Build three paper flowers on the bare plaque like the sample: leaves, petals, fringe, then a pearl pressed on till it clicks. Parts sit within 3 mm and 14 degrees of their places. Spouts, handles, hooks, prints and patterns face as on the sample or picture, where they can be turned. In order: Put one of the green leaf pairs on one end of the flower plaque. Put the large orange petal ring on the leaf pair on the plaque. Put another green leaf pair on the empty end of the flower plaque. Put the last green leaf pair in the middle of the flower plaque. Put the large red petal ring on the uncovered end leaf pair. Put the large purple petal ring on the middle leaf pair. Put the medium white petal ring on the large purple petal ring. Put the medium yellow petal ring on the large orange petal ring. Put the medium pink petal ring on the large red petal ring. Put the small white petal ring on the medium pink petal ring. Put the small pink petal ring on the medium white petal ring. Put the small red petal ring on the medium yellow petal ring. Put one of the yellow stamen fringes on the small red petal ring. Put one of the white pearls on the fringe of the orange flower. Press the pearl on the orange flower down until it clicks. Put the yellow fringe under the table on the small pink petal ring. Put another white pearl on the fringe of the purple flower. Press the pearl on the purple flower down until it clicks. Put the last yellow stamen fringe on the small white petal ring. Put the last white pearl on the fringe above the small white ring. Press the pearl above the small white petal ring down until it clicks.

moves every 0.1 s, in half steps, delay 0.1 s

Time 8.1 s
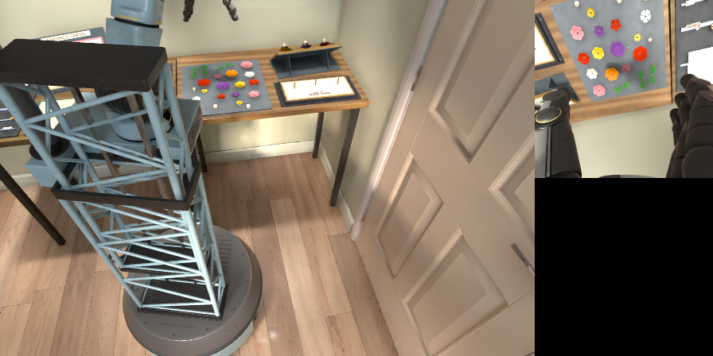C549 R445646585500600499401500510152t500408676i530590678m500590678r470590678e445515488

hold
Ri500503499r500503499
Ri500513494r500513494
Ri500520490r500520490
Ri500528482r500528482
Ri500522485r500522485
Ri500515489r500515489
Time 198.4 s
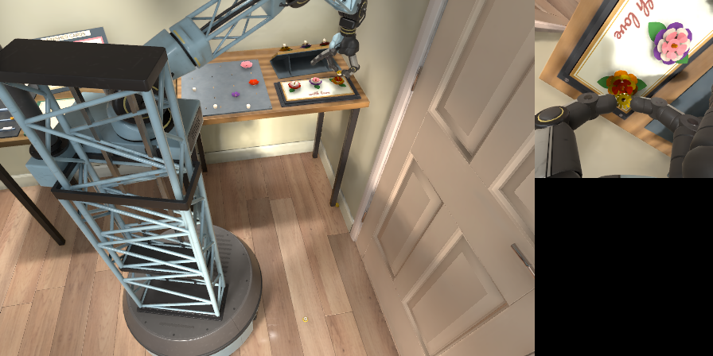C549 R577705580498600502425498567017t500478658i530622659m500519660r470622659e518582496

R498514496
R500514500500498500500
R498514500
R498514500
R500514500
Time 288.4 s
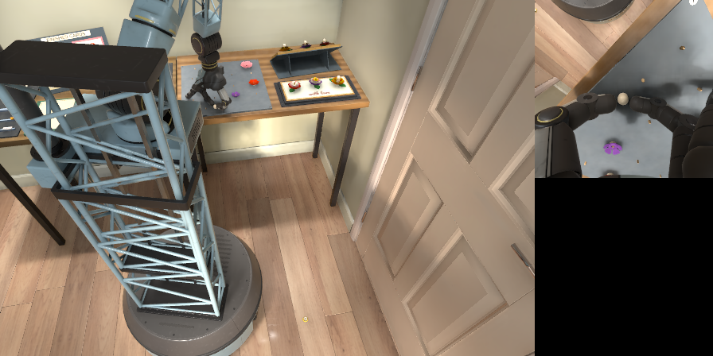C549 R446718539500600500420500559016t500478658i530623659m500518660r470623659e463538510

Ri500503497m500495500
Rt500504500m500495500
Rt500499500m500499499
Rt500500499i500502498m500497498r500501499
Ri500499500r500498501
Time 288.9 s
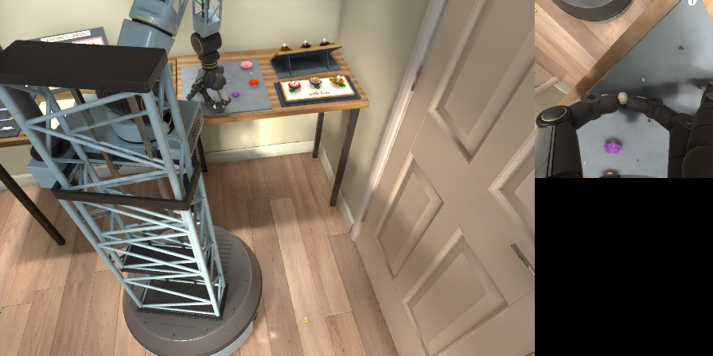C549 R446718539500600500420500559009t500482658i530620661m500514660r470622660e463538510

Rt500502499i500499501m500497499r500497502
Ri500499500r500498501
Ri500501499r500501499
R500498500
Rr500504497
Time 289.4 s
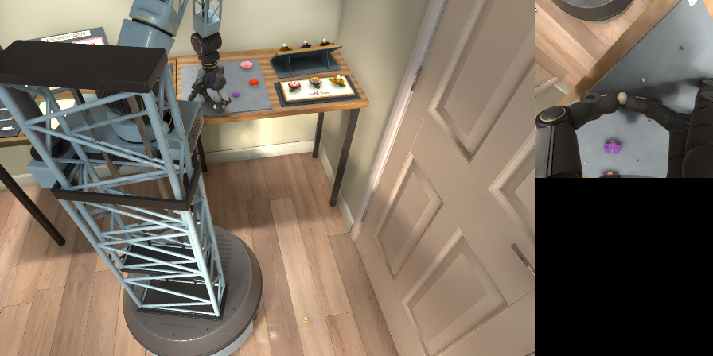C549 R446718539500600500420500559008t500481658i530614666m500513660r470613667e463538510

hold
hold
R500492500
R502482500
R504464500
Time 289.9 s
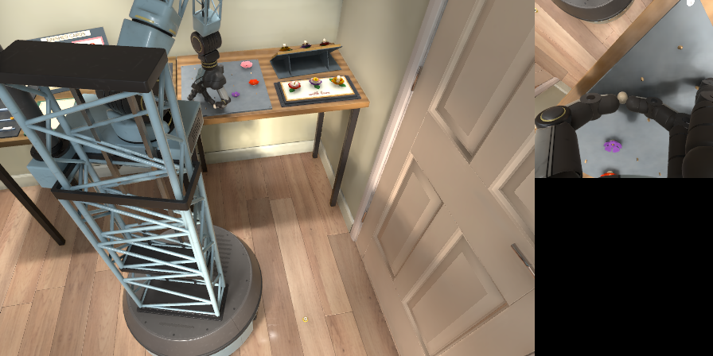C549 R446717539500600500420500560008t500482658i530614666m500513660r470615665e463538509

R512450503
R541442515502498500500e535468438
R573444528502494502500e531472439
R598462539500492502500e543492455
R615482547500492500500
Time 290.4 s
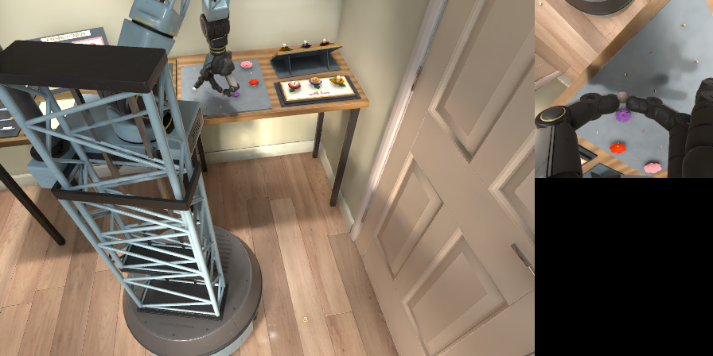C549 R455704542500600501418500558008t500482658i530613666m500513660r470615665e470530496

R625498550500492500500
R629502551500490500500
R627502549500490498500
R625500548500490498500
R625500548500492498500
